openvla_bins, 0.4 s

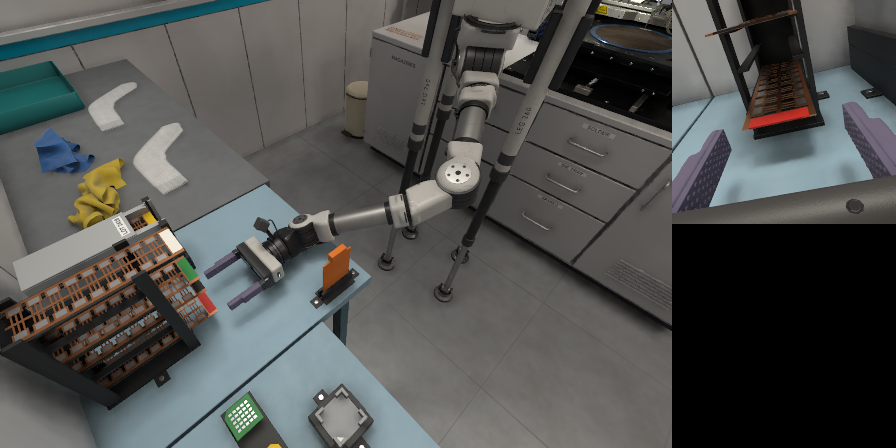R -239 134 687, -74 52 -42, -67 -55 50, 88. Base. Camera 1519, 1 -67 -74

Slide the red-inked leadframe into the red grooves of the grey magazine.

103 148 111 128 128 128 205 128 128 128
